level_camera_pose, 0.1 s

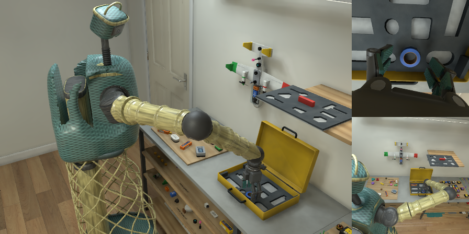R 369 1138 1332, 0 100 -1, 27 -1 -96, 88. Base. Camera 1188, -1 46 89, 100 2 0
R592785583500600499527499404088 B500500500

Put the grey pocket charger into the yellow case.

R591776586500600499526500404088
